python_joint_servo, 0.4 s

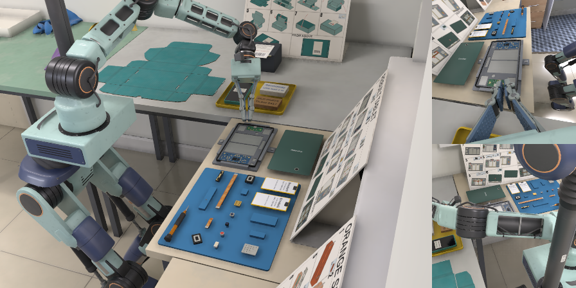R joints -87 71 -55 78 10 75 111, 426 294 823, 24 -71 -66, -94 -35 3, 5. Torso joints 282. Base. Camera 889 -959 1642, -35 75 -57, 93 37 -8
arm.servo_j([-1.521, 1.239, -0.962, 1.365, 0.180, 1.301, 1.936])
arm.gripper.move(0.005)
torso.move(0.282)
base.move(0.000, 0.000, 0.000)

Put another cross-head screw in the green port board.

arm.servo_j([-1.501, 1.254, -0.958, 1.331, 0.191, 1.333, 1.956])
arm.gripper.move(0.008)
